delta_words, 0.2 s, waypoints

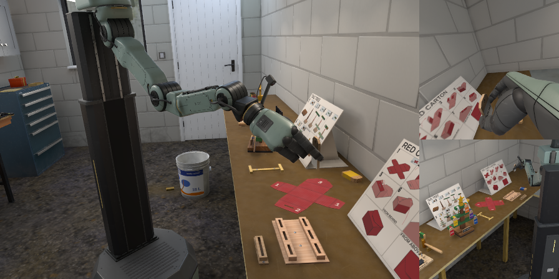R 242 288 717, 77 64 2, 2 0 -100, 21, tips 20 29 149, 20 84 150, 8 54 76, -13 51 68. Base. Camera 601, -2 32 95, 100 6 0

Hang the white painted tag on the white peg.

R up 42 tipleft 1 close 16t501512498i502488497m500500500r500499500 B499500500
